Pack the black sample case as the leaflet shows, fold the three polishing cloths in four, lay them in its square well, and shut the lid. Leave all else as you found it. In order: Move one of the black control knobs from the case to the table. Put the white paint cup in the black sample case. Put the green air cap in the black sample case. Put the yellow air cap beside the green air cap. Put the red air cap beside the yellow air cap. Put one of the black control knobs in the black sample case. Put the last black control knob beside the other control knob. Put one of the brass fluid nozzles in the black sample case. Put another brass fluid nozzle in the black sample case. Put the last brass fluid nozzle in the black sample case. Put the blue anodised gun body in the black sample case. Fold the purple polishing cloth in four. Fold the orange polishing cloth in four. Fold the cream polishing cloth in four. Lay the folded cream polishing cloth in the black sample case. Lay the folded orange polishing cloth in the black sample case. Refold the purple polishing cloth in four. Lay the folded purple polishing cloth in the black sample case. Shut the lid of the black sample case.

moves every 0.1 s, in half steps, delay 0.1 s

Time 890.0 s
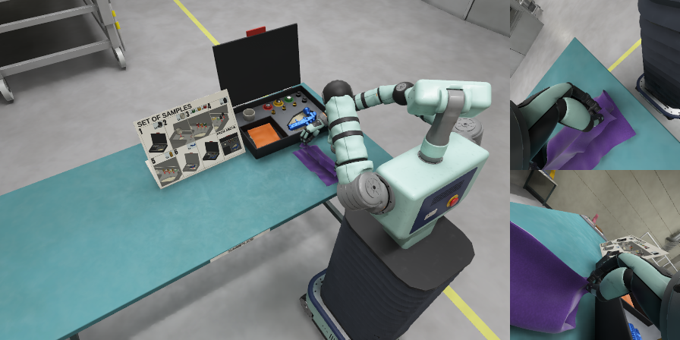C548 R556780542469593481413464466000t513537602i518547604m503544602e645709536 L584779499469593481424464446000t512463602i517452604m504453604e562663472

L499500496501500502500
R499498496501500502500
hold
R501496497
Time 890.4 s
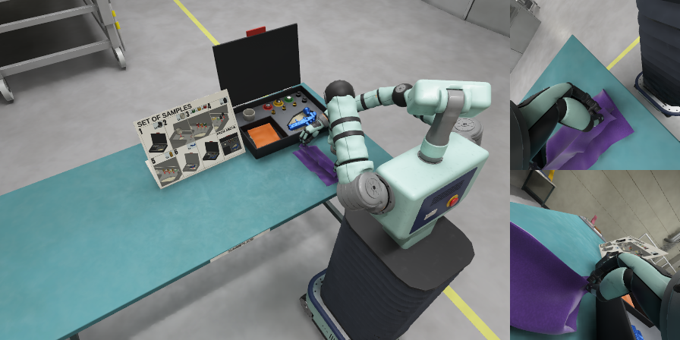C548 R555781542468593481414463466000t513537602i518547604m503544602e645710536 L584779499468593481424462446000t512463602i517452604m504453604e563663472

hold
hold
hold
Le485504501
hold
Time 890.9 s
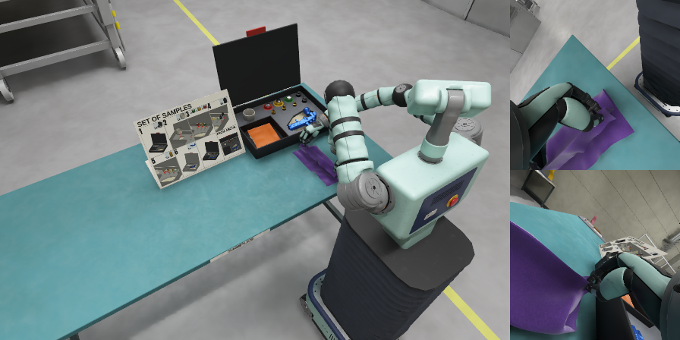C548 R555781542467593481414463466000t513537602i518547604m503544602e645710536 L584779499468593481424462446000t512463602i517452604m504453604e563663472

hold
R501496497 L501496496e477506499
R504488501501500497500 L506488500499500498500e474506498
R510480505 L510482505501500497500e486498496
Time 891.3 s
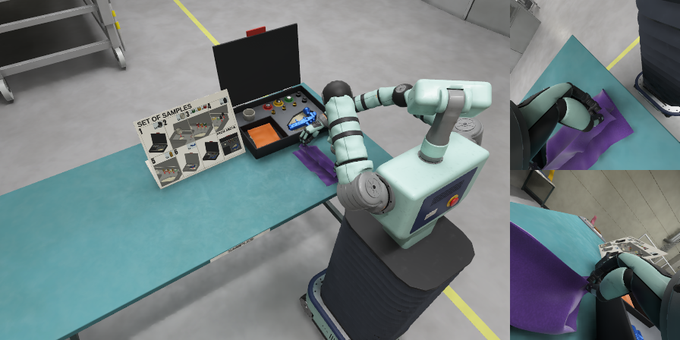C548 R556780542467593481414463466000t513537602i518547604m503544602e645710536 L584779499468593481424462446000t512463602i517452604m504453604e560663472

R513478506501500497500 L512478504503500497500
R514476504501500496500 L514476504503500497500
R514478504503500495500 L515478501501500496500
R512478504 L514480504501500496500
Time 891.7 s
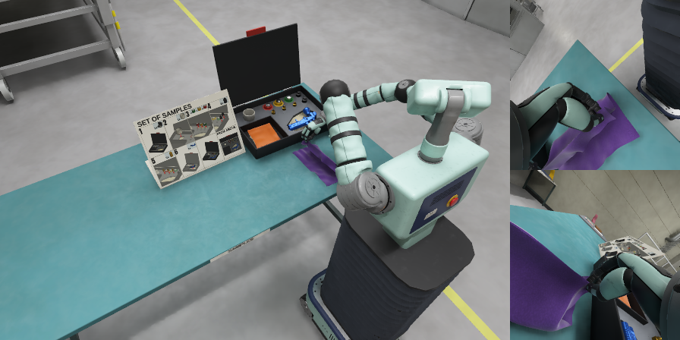C548 R558777543470594482413465466000t513537602i518547604m503544602e647705537 L586775501470594482424465446000t512463602i517452604m504453604e559661471

R513478506501500497500 L512480504503500497500
R513478506501500496500 L512478504503500497500
R513480506503500495500 L514480504
R513482506 L514482504501500496500
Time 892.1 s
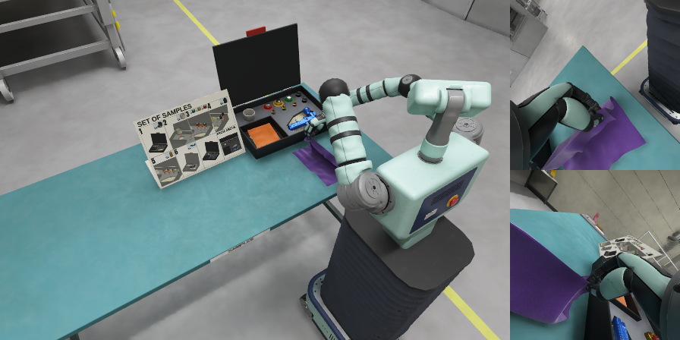C548 R561772545472595483412468465000t513537602i518547604m503544602e650700538 L589771502472595483423468445000t512463602i517452604m504453604e558659469

R515486506501500497500 L516486505503500495500
R515492508503500495500 L516492505503498497500
R517494507 L517494507503500497500
R517496507503500497500 L517496507503500495500
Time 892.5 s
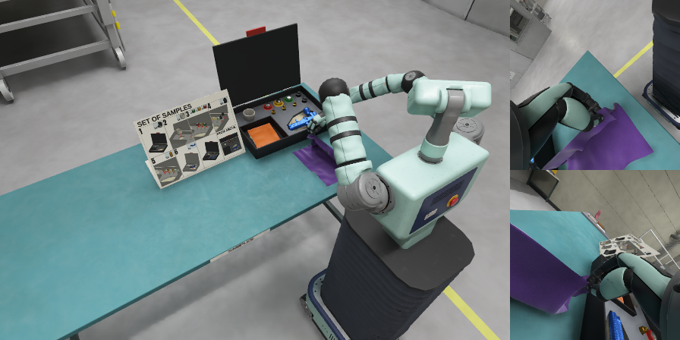C548 R564770547475596485411471465000t513537602i518547604m503544602e651697539 L593769504475595484422470445000t512463602i517452604m504453604e558659469

R515498508503500495500 L517498507503500495500
R516498510503500495500 L517498507503500495500
R517498507 L516498505503500497500
R516498505503500497500 L516498505503500497500
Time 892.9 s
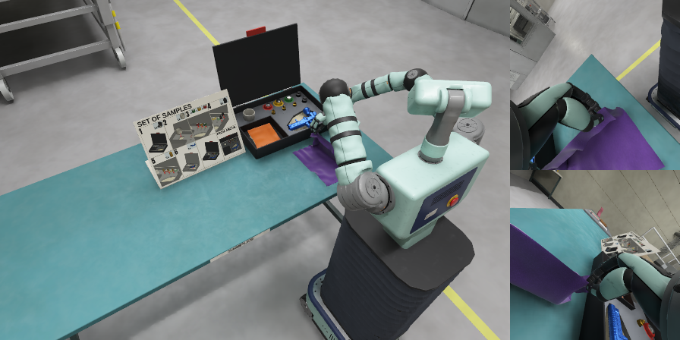C548 R568770550478597486410474464000t513537602i518547604m503544602e653695539 L597768507478597486421474444000t512463602i517452604m504453604e559660470

R515502506 L516502505
R513506506 L515506506
R513508506 L512508504
R513508506 L512510504
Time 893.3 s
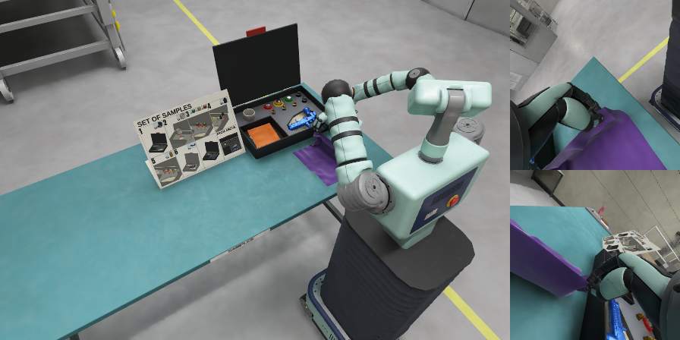C548 R572771552479597488410476464000t513537602i518547604m503544602e655695540 L600769509479597487421476444000t512463602i517452604m504453604e561662471

R512508504 L512510504
R512508504 L511510503
R512510504 L511510503
R512510504 L512508504
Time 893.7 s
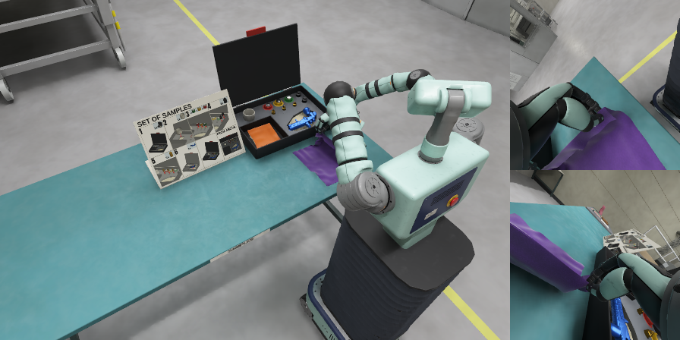C548 R575774554479597488410476464000t513537602i518547604m503544602e657697540 L603772510479597487421476444000t512463602i517452604m504453604e563665473

R509506503 L511508503
R507504502 L509506501
R507502502 L506504500
R504500501 L504502499e491514505
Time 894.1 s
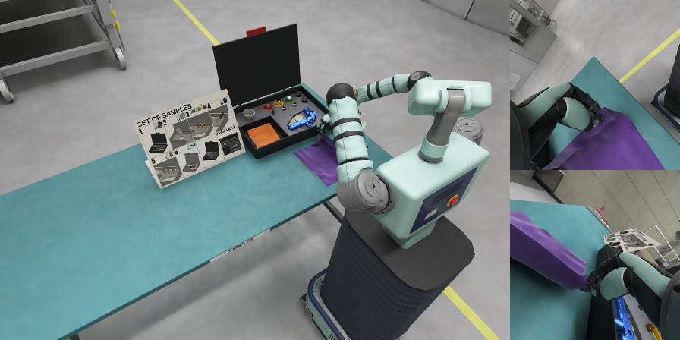C548 R577776555479597488410476464000t513537602i518547604m503544602e658699540 L605774512479597487421476444000t512463602i517452604m504453604e566667474

hold
hold
R499498496
hold
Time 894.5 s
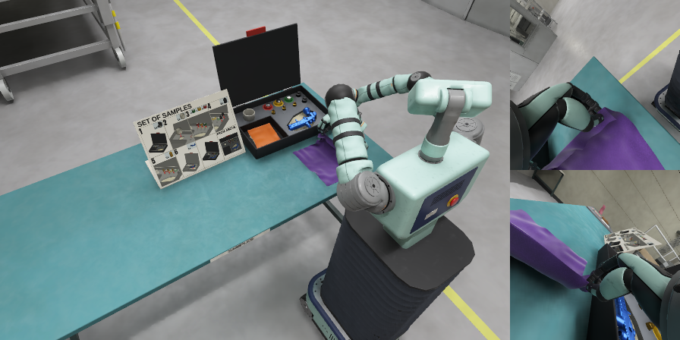C548 R578777556479597488410476464000t513537602i518547604m503544602e658699540 L606775512479597487421476444000t512463602i517452604m504453604e565668475

L499498496
R494496494 L493498492
R485496488 L487496487
R481496487499498498500 L483496487
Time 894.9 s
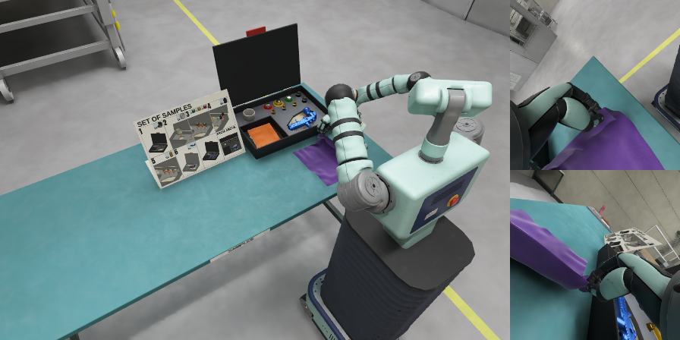C548 R577777555479597488410476464000t513537602i518547604m503544602e658699540 L605775512479597487421476444000t512463602i517452604m504453604e565668475

R483496487 L483498487
R483496487500500500500 L483498487
R484496489 L485498486
R484496489 L485498488e495496497
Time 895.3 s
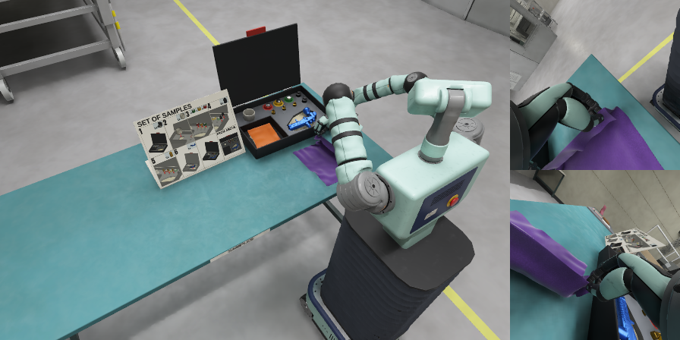C548 R573777552480597487410476463000t513537602i518547604m503544602e655699540 L601775509479597487421476444000t512463602i517452604m504453604e563667474

R485496488 L485498488
R485498488 L485500488
R484500489499500503500 L485502486
R484500489 L485502486499500503500
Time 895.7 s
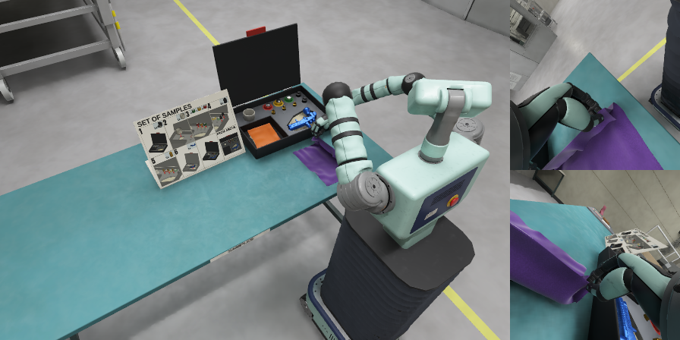C548 R569777550479597487410476463000t513537602i518547604m503544602e652700539 L598776507479597487421476444000t512463602i517452604m504453604e562665473

R486500490 L486502490
R488500489499500503500 L486502490499500503500
R485502488 L485502488
R485502488 L487502487499500503500
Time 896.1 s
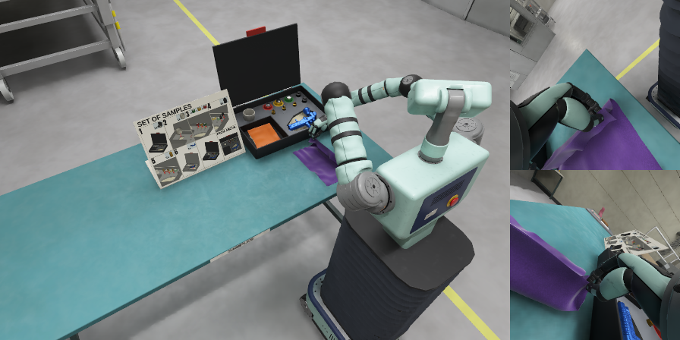C548 R567778549478596486410474464000t513537602i518547604m503544602e651702538 L595777506478597487421474444000t512463602i517452604m504453604e561665473

R486500490499500503500 L485504488
R486502490 L486504490499500503500
R488504489499500504500 L488504489497500503500
R489504491497500505500 L490506489497500505500
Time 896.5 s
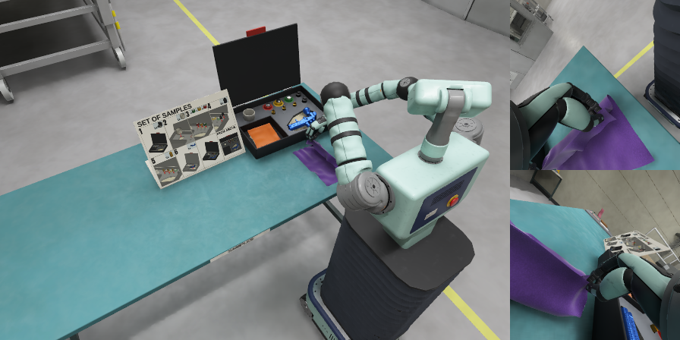C548 R563779546476596485411472464000t513537602i518547604m503544602e648704538 L592778503476596485422472444000t512463602i517452604m504453604e560665473

R489504491 L491506490
R489502491499502504500 L489506491499500504500
R489504491497502505500 L488506489497500505500
R491504490497500503500 L491504490497500503500
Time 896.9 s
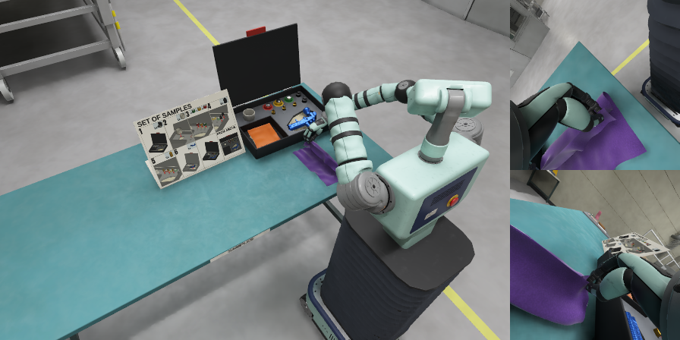C548 R560781545473595483412469465000t513537602i518547604m503544602e647707537 L589780502473595484423469445000t512463602i517452604m504453604e562665473

R491502492499500503500 L491504492499500503500
R494500494 L494502494499500503500
R496498495501500502500 L497500492
R499498496
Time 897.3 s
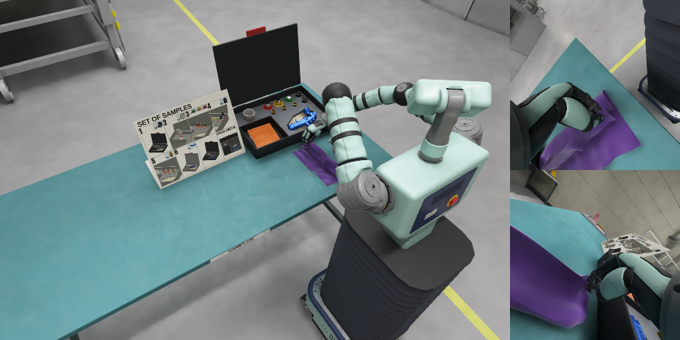C548 R559782544472594482412467465000t513537602i518547604m503544602e646709536 L587781501471594482423466445000t512463602i517452604m504453604e562666473

hold
hold
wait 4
R496498495499500503500 L496500495499500503500
R491500492 L491502492
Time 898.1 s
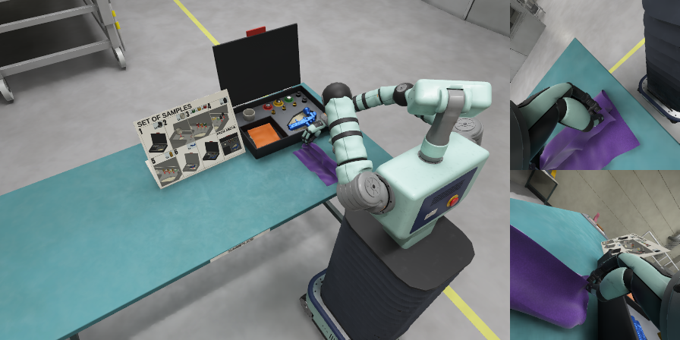C548 R559782544471594482413466465000t513537602i518547604m503544602e646710536 L587781501471594482423466445000t512463602i517452604m504453604e562666473

R489502493497500503500 L491502490499500504500
R489500493497500505500 L491502490497500505500
R489500493499500504500 L491502490497500505500
R489502493499500504500 L491502490497500505500
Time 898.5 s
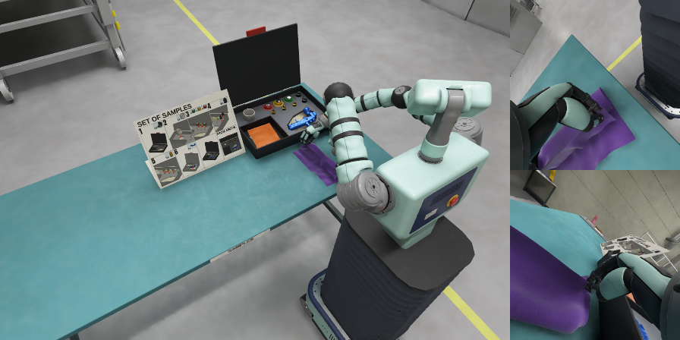C548 R557783543469593480413464466000t513537602i518547604m503544602e645712535 L585782499469593481424463446000t512463602i517452604m504453604e563666474

R491502492497502505500 L491502490
R491500492 L491502490499500503500
R491502492499500503500 L493502492497500503500
R492502494499500503500 L493504492e492508503
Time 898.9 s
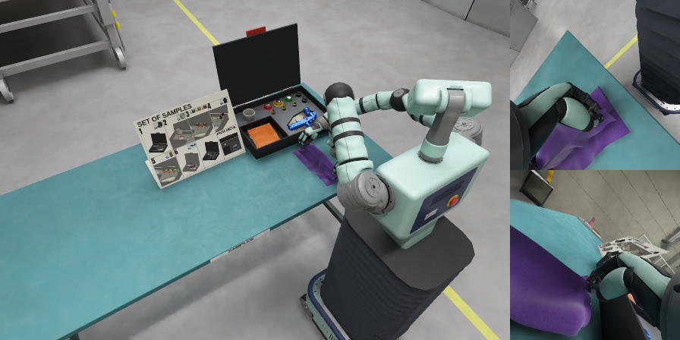C548 R554784542466592479414460467000t513537602i518547604m503544602e644715535 L583783498466592480425460447000t512463602i517452604m504453604e564666474

R494502494499500503500 L493506492499500503500e492508503
R494504494 L494506494e492508503
R494502494499500503500 L494504494499500503500e492508503
R494502494 L496504493e499506503
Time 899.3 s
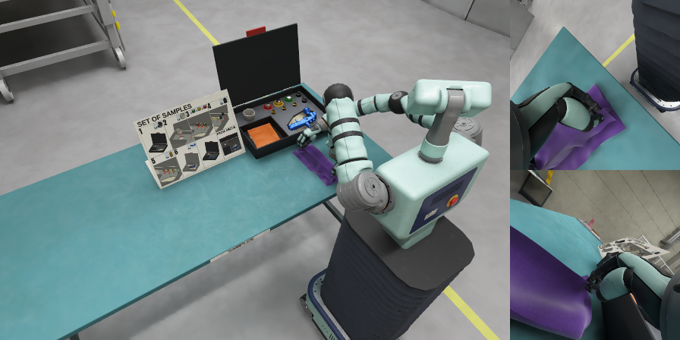C548 R553785541464591478415459467000t513537602i518547604m503544602e643717533 L581785497464591478426458447000t512463602i517452604m504453604e563667474

R494502496 L497502492e501504502
R496500495501500502500 L498500494e492504501
R496498495 Le492504501
hold
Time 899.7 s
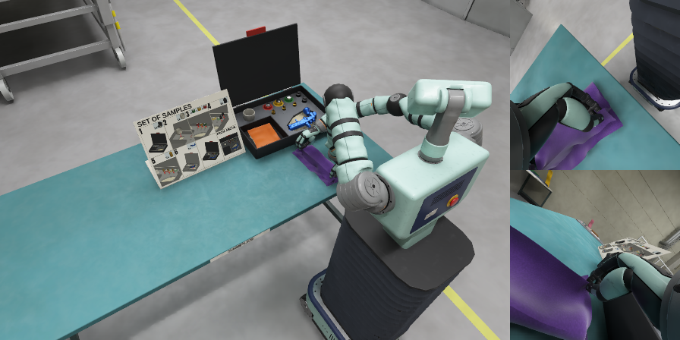C548 R551786540463590477416457467000t513537602i518547604m503544602e641719532 L580786496463590478426457448000t512463602i517452604m504453604e563668474

R499498498
hold
hold
hold
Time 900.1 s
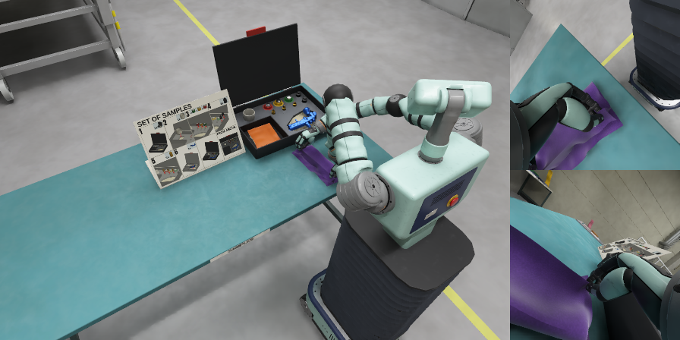C548 R551787540463590477416457467000t513537602i518547604m503544602e641720532 L580786496463590478426457448000t512463602i517452604m504453604e563668474

R504494501 L506496498502500499500
R509492503501502497500 L509496501503500497500
R509492503503502495500 L511496503503500495500
R509492503504500494500 L511496503503498495500
R510492505504500494500 L509496501503498497500
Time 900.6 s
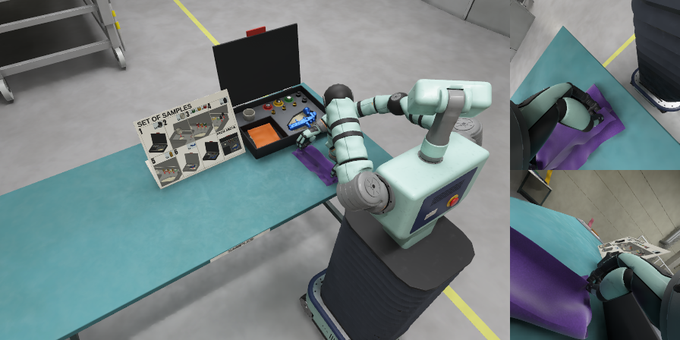C548 R552786540464591479415459467000t513537602i518547604m503544602e642718533 L582786497465591479426459447000t512463602i517452604m504453604e563668474

R509494503502500493500 L509496501503500495500
R509494503504500492500 L511496501504500492500
R510494505504500492500 L511498501506500492500
R510496505506500492500 L509498501506500492500
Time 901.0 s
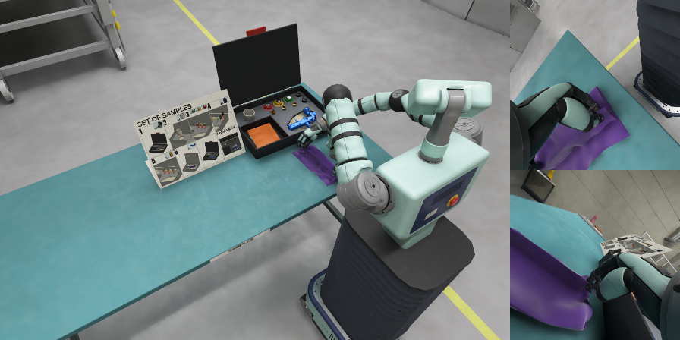C548 R554786542469593481413464466000t513537602i518547604m503544602e643715534 L584786498469593481425463446000t512463602i517452604m504453604e563668474

R509498503506500492500 L509498503504500492500
R509498503504500492500 L509498501504500494500
R507496502503500495500 L508498499504500494500
R504494501503500495500 L506498500503500495500
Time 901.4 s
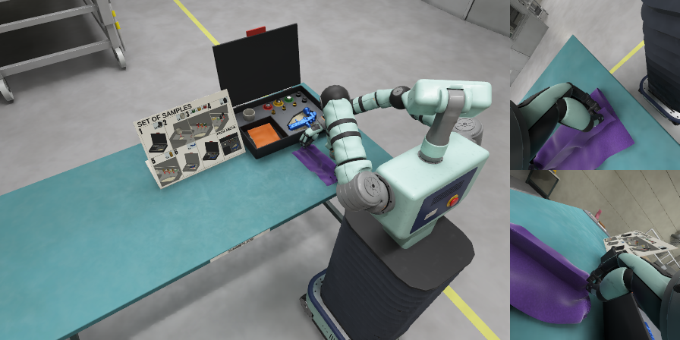C548 R557786543474595484411470465000t513537602i518547604m503544602e643712535 L586786500474595484423469444000t512463602i517452604m504453604e562669475

R504496501 L506498498503500497500
L503498497
R501496497502500499500
hold
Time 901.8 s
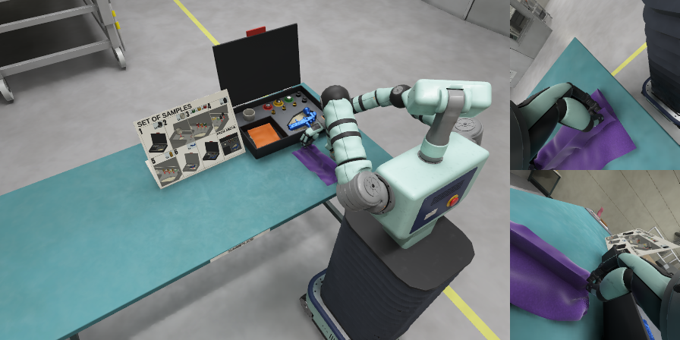C548 R557786543476596485411472465000t513537602i518547604m503544602e643711535 L587786500476596486422472444000t512463602i517452604m504453604e562669475

R500496500
hold
hold
R499498498 L501500497499502498500
R499502498502498499500 L501502497499504498500
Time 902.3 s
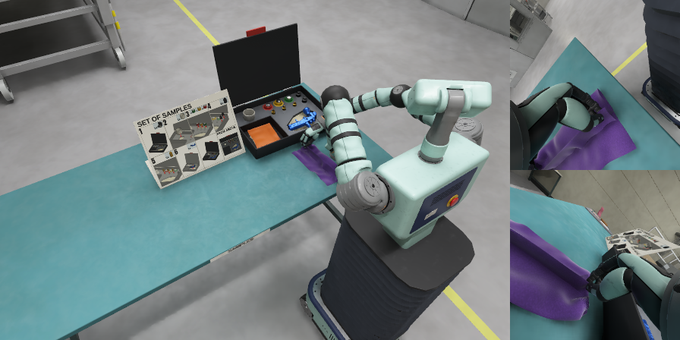C548 R557786544476596486411472465000t513537602i518547604m503544602e643710535 L587786500476596486422472444000t512463602i517452604m504453604e561669475

R500504500501498497500 L499504496501504497500
R499502498 L501504496501504497500
R499502498502498499500 L501504496499504498500
R499502498501498497500 L501504496501502496500
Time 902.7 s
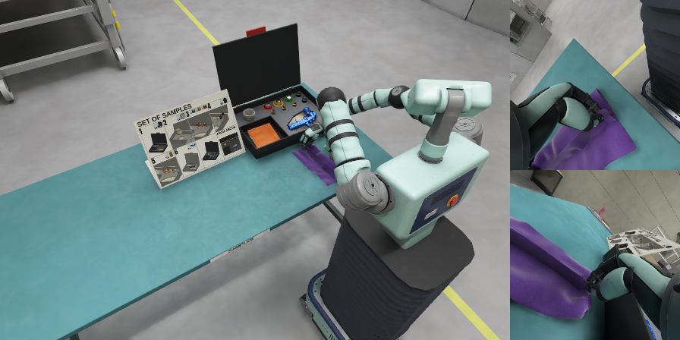C548 R557787544477596486411473464000t513537602i518547604m503544602e642711534 L587787500477596486420473446000t512463602i517452604m504453604e558671475

R499502498504500492500 L499502496504502492500
R497500497507500489500 L498500494507500489500e461518496
R496498495508500487500 L498500494508500487500
R497498497508500487500 L496500495508500487500
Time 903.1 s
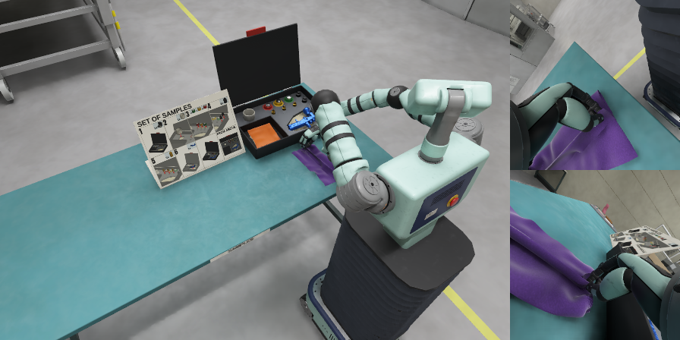C548 R557789544482598488410479462000t513537602i518547604m503544602e639710533 L587788500482598489418479446000t512463602i517452604m504453604e553674474

R497496497508500487500 L498500494506500487500
R499496496508500487500 L498500494506500487500
R499496498507500489500 L498498494507500489500
R497498499506500492500 L498498494505500490500
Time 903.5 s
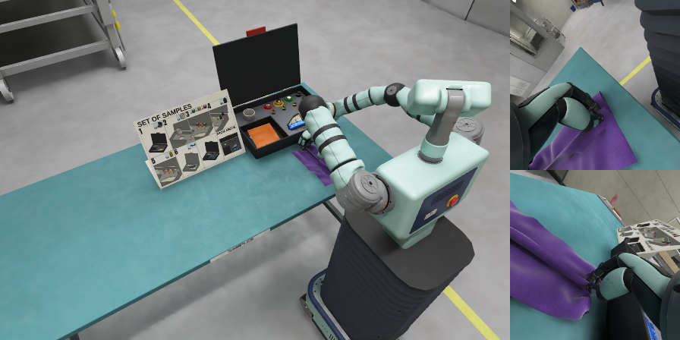C548 R557789543491599494408490461000t513538602i518547604m503544602e635706532 L586789500491599494417490446000t512463602i517452604m504453604e543677472

R499498498506500492500 L501498496504500492500
R499496498 L501500496504500494500e474518492
R501496497501500497500 Le481512494
hold
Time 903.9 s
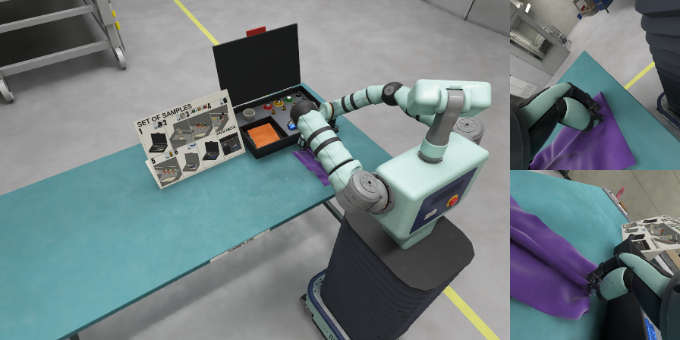C548 R556789543496600498408496461000t513538602i518547604m503544602e632704530 L586789500497600498416496445000t512463602i517452604m504453604e538680470

hold
hold
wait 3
R500498500
hold
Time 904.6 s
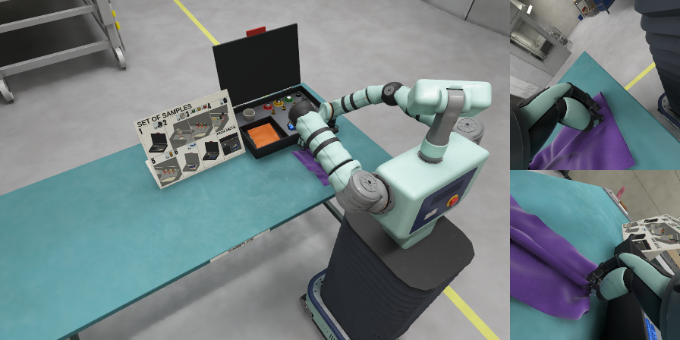C548 R556789543497600497408496461000t513538602i518547604m503544602e632704530 L586789500497600498416497445000t512463602i517452604m504453604e537681470

R499498498t501509497i499491497 L501500497t503490496i500509497m500503499
R499496496t501502500i499496499m500503502 L499500496t502497499i501505498m500501500
R497496497t500492502i499503501m500507503 L498498494t501507502i501498500m500496501
R495498497t500489503i499505501m500508503 L496496493t501510502i501495501m500495501
